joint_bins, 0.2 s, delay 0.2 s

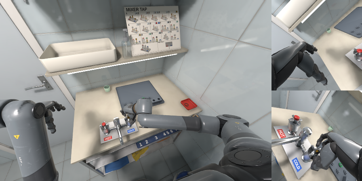R joints 28 54 -59 125 25 -59 45, 486 -72 106, 0 0 -100, 85 52 0, 22, tips 17 19 108, 26 73 109, 6 44 74, -13 41 65. L joints 11 8 2 138 7 -112 7, 468 267 272, 0 0 -100, -100 0 0, 96, tips 17 13 122, 29 -106 123, 6 -107 125, -18 -107 121. Torso joints 760. Base. Camera 130 -22 681, 71 -19 -68, -26 -96 0

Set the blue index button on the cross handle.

122 146 138 135 137 135 127 58 128 128 128 128 128 128 128 128 128 128 128 129 128 128 128 128 128 128 128 255 128 128 128 128 128 128 128 128 128 128 128 128 128 128 128 128
